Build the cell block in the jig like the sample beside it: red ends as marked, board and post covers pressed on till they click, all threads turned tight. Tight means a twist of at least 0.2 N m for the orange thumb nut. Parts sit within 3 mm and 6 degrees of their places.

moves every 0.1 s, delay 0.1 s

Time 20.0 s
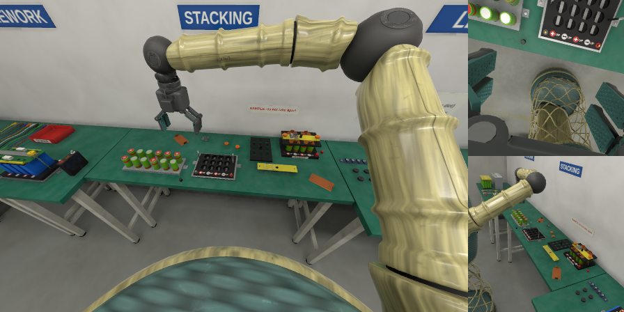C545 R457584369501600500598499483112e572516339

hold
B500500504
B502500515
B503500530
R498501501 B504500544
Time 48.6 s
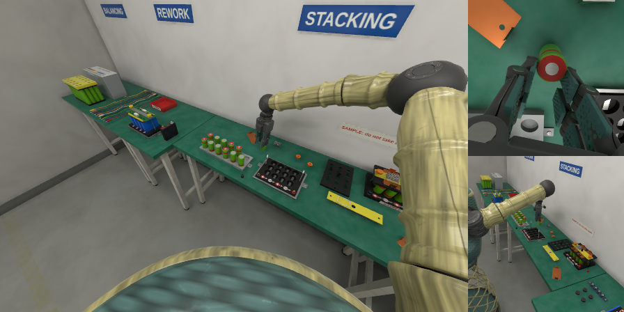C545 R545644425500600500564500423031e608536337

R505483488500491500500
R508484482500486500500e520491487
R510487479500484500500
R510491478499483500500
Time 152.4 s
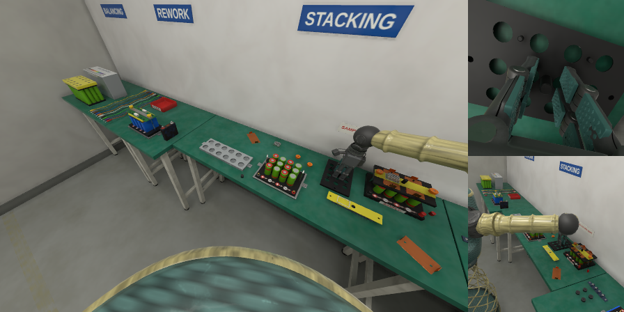C545 R637655373500600500556500583030e678556268

R500499500500500500470
hold
hold
hold
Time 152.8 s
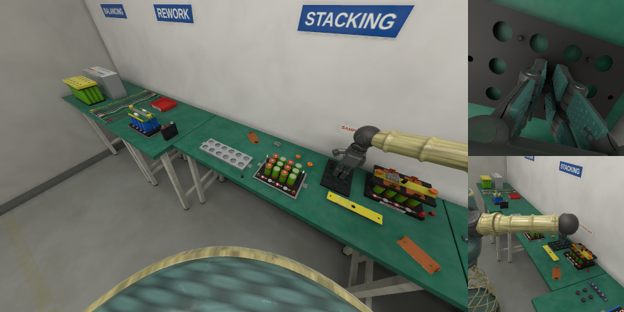C545 R637655373500600500556500583008e678556268

hold
hold
R499491500e501500497
R499482500500501500500e501498496
R496468499500502500500e501492493
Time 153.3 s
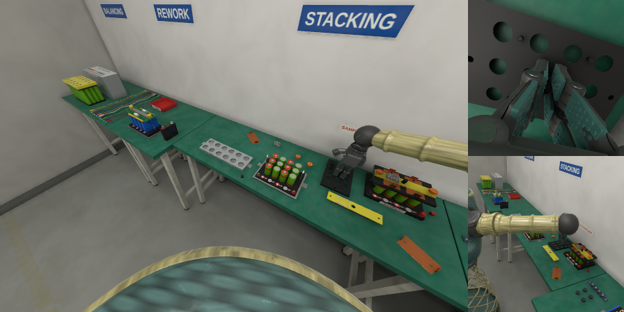C545 R637655373500600500556500583008e678556268

R491458499500505500500e500486493
R477459501500513500500e496484502
R463468502499522500500e492483512
R454477502499528500500e489483518
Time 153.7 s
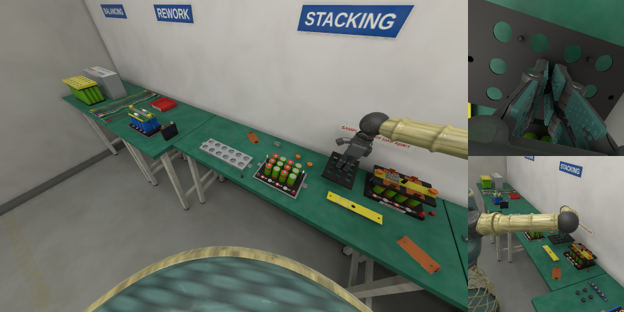C545 R634640373500600501562500579008e678551266

R451480503500530500500e487482521
R450482502500531500500e485482523
R449483502500531501500e484481523
R449483502500531501500e482480524
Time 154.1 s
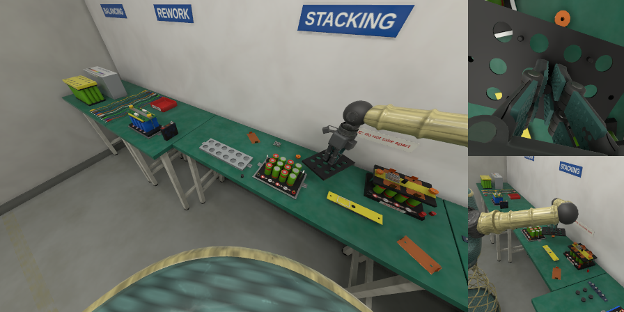C545 R612629375501600500591499541008e672543275

R450482503500531501500e480479524
R450482502500531500500e478479525
R450482502500532500500e476478525
R450483502500531501500e474477524
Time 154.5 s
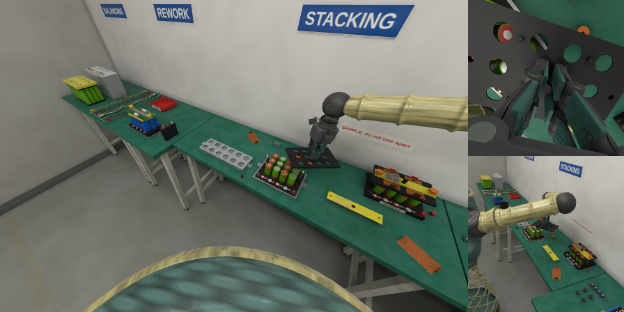C545 R593622376500600500600500500008e663533286

R452485502500530501500e474479523
R459495502500526500500e477484521
R468507501501520500500e481492519
R482522501500512501500
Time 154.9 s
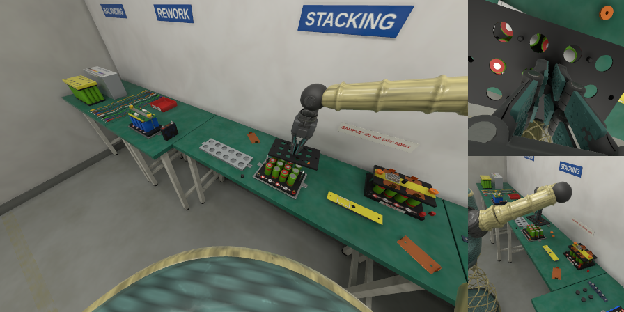C545 R572616377500600500590500455008e652524297

R493530501500505501500
R499526500
R500516499e501508504
R500506500
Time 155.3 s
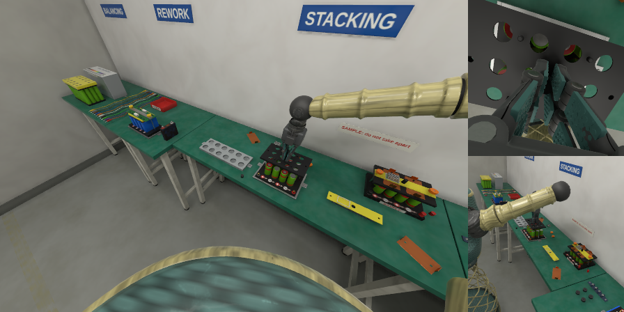C545 R565627377500600500582500442008e648526302

R500501500
hold
hold
R500500500
R500503501
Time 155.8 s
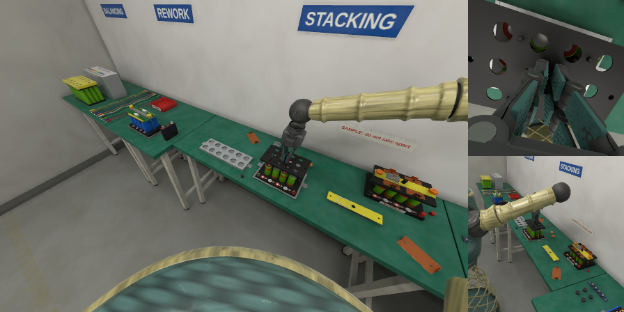C545 R565629377500600500582500442008e649528303

R500504501499499500500
R500505501
R500505500
R500505499
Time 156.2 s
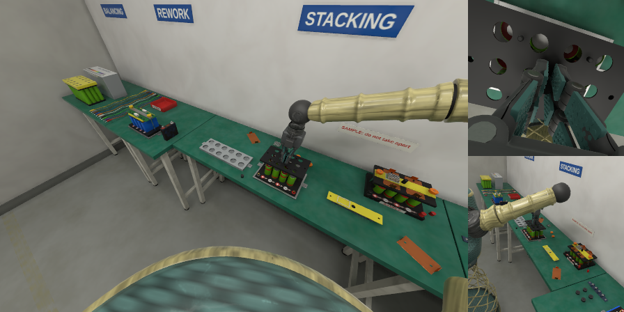C545 R565630378500600499582500443008e648528304

R500504500
R500505500
R499505500
R499505500
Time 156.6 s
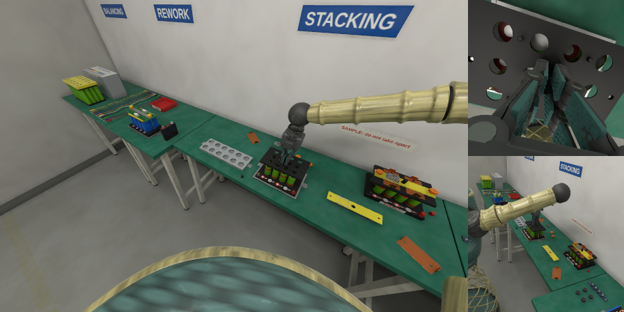C545 R565633378500600499582500443008e648529305

R499505500
R500505500e500505502
R500505499e501505501
R500505499e501504501
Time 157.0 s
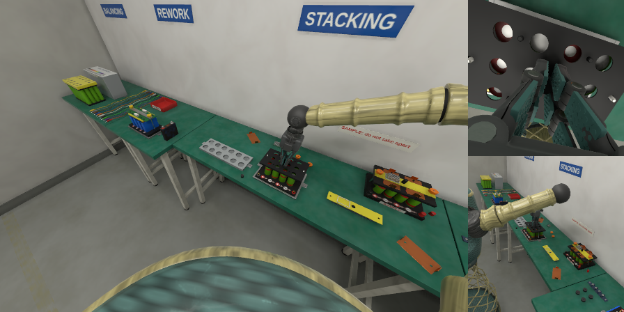C545 R565635378500600499582500443008e648530305

R499504500
R499503500
R500503500
R500503500
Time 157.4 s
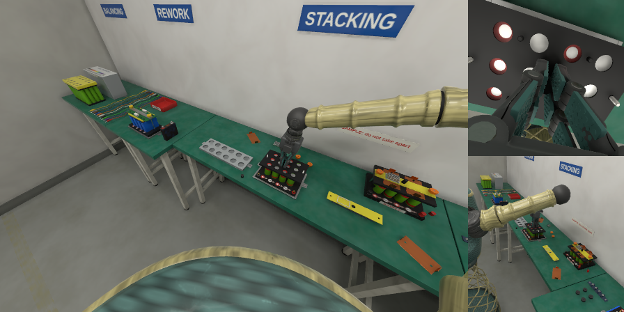C545 R565638378500600499582500443008e648532306

hold
hold
R499501500500500500520
hold
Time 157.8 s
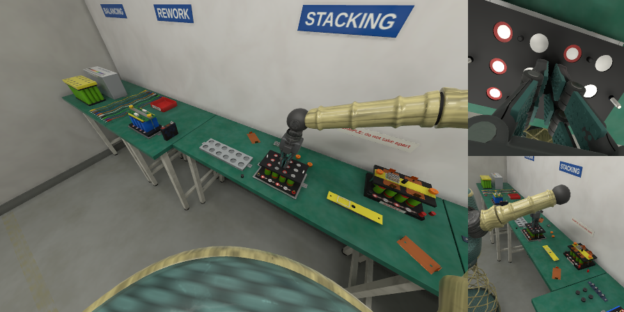C545 R565638378500600499582500443008e648532306

hold
hold
R500495500
R500488500
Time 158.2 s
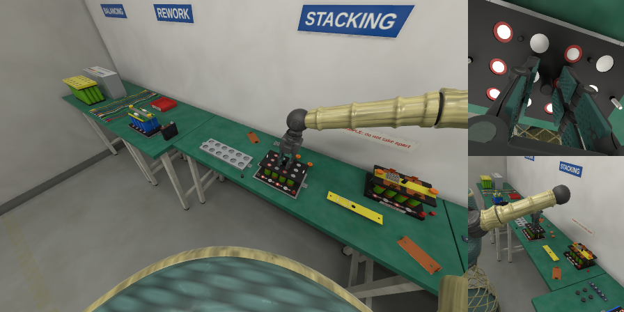C545 R565639378500600499582500443028e648532306

R499478501e500492495
R497469504500501500500e499489495
R494472514500504500500e492490503
R489486528500507499500e482495516
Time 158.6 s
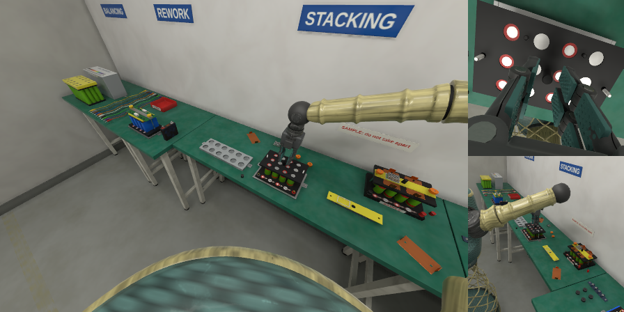C545 R565631378500600500582500443028e648528304

R485501539499510500500e473501527
R483510545500511500500e469506532
R482512546501511500540e468510533
R482513546501512500540e468513532
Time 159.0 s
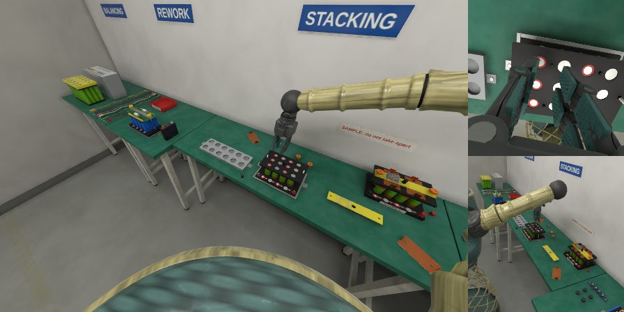C545 R559628394500600499573499432028e638528314

R481513546501512500540e466513531
R481514547501512500540e465514529
R482513547501512500540e464516528
R482513546501512500526e464519527
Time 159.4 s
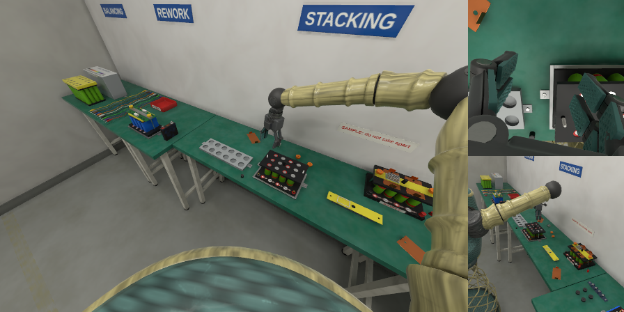C545 R551633415500600499560499420086e623534328

R482513547502512500500e462520526
R482514547502512500500e460522525
R482514547502512500500e458525524
R482514546501512500500e455528523
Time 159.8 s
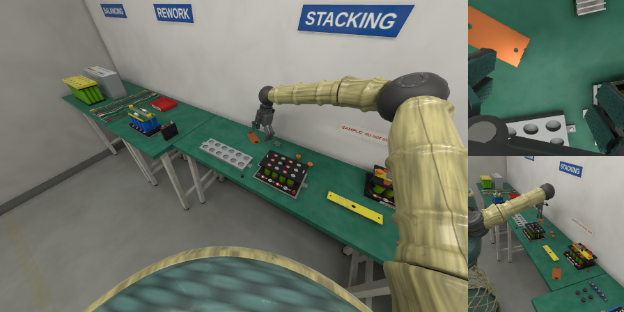C545 R544639436500600499544499410112e606543340

R484518540501510500500e458529519
R488524530502507499500e467530515
R494524518502505499500e479523509
R498518508
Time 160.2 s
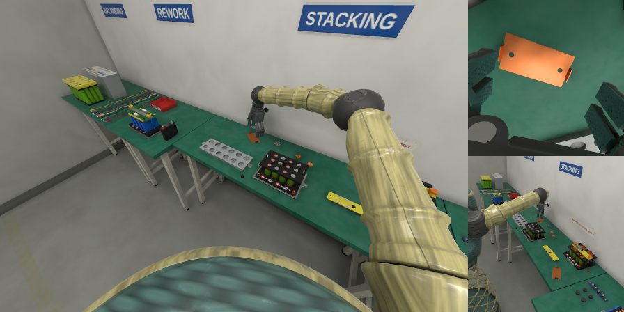C545 R538647453500600499530499405112e588557349

R500510502
hold
hold
hold
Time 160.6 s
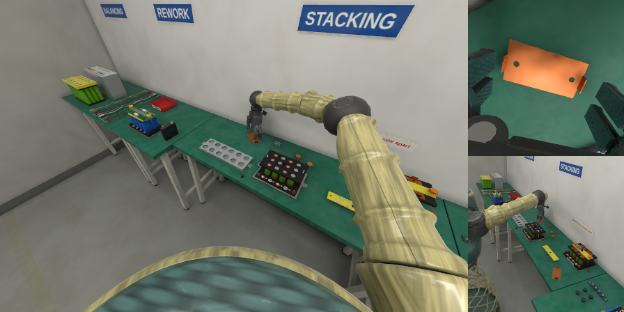C545 R537652455500600500528500404112e585560350

R501505501
R501510502
R501515502
R500517501500501500500
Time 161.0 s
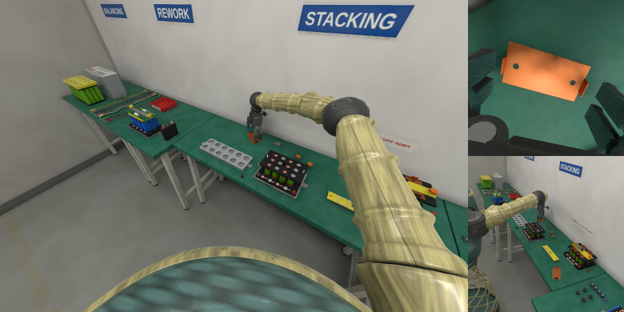C545 R537654455500600500528500404112e584561351

R500514500
R500509500
R500504500
hold
